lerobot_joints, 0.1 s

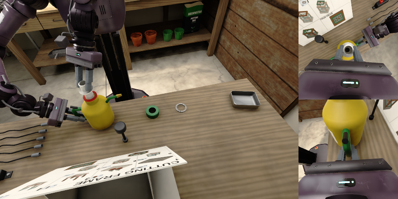R joints 33 54 -47 94 -61 17 -155, 458 -129 824, 3 79 -61, 100 -3 0, 16. L joints 116 20 -105 116 -59 -7 -28, 461 -54 1004, 41 -30 -86, -58 -81 0, 30. Torso joints 699. Base. Camera 891 125 1375, -64 7 -76, 18 98 -6
{"right_j1.pos": 32.6, "right_j2.pos": 54.1, "right_j3.pos": -46.7, "right_j4.pos": 94.5, "right_j5.pos": -61.0, "right_j6.pos": 17.0, "right_j7.pos": -154.8, "right_grip.pos": 14, "left_j1.pos": 116.4, "left_j2.pos": 19.7, "left_j3.pos": -105.4, "left_j4.pos": 116.1, "left_j5.pos": -58.6, "left_j6.pos": -7.4, "left_j7.pos": -27.9, "left_grip.pos": 27, "t1.pos": 699.1, "forward.pos": 0.0, "left.pos": 0.0, "turn_left.pos": 0.0}

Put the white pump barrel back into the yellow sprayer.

{"right_j1.pos": 32.5, "right_j2.pos": 54.2, "right_j3.pos": -46.6, "right_j4.pos": 94.6, "right_j5.pos": -60.8, "right_j6.pos": 17.0, "right_j7.pos": -154.8, "right_grip.pos": 0, "left_j1.pos": 114.1, "left_j2.pos": 19.2, "left_j3.pos": -107.1, "left_j4.pos": 116.2, "left_j5.pos": -57.0, "left_j6.pos": -10.5, "left_j7.pos": -28.6, "left_grip.pos": 0, "t1.pos": 699.1, "forward.pos": -0.2, "left.pos": 0.0, "turn_left.pos": 0.0}
